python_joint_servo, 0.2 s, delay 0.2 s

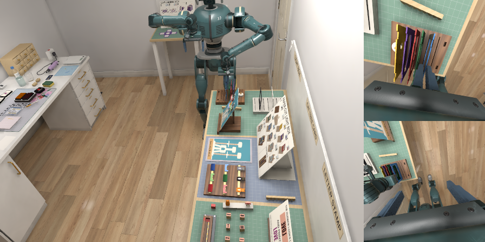R joints 117 30 -94 102 -65 95 -108, 407 -88 408, 0 0 -100, 0 -100 0, 110. L joints 94 33 -116 108 86 -67 75, 409 123 135, -1 0 -100, 0 -100 0, 8. Torso joints 481. Base. Camera 2141 245 1283, -73 -22 -65, -17 98 -13
right.servo_j([2.047, 0.522, -1.637, 1.776, -1.133, 1.655, -1.882])
right.gripper.move(0.110)
left.servo_j([1.637, 0.574, -2.021, 1.881, 1.500, -1.164, 1.306])
left.gripper.move(0.008)
torso.move(0.481)
base.move(0.000, 0.000, 0.000)

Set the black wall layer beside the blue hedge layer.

right.servo_j([2.041, 0.525, -1.641, 1.783, -1.139, 1.648, -1.880])
left.servo_j([1.703, 0.747, -1.991, 1.850, 1.576, -1.230, 1.078])
left.gripper.move(0.026)
torso.move(0.484)
